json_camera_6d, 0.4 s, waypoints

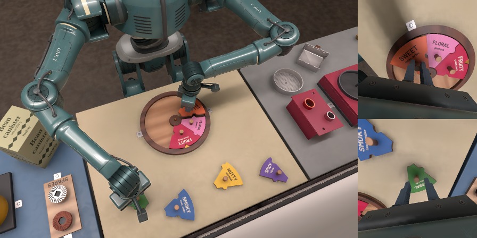R -142 251 779, -4 47 88, -73 59 -34, 35. L 39 -47 949, -3 46 89, -23 86 -46, 14. Base. Camera 871, 3 -47 -88
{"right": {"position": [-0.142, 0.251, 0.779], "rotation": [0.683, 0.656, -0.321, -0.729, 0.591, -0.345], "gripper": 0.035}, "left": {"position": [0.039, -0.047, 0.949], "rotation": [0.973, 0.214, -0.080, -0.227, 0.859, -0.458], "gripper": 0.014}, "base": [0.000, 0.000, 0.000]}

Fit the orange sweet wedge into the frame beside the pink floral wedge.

{"right": {"position": [-0.142, 0.251, 0.779], "rotation": [0.683, 0.656, -0.321, -0.729, 0.591, -0.345], "gripper": 0.035}, "left": {"position": [0.039, -0.046, 0.951], "rotation": [0.973, 0.215, -0.082, -0.228, 0.859, -0.459], "gripper": 0.000}, "base": [0.000, 0.000, 0.000]}
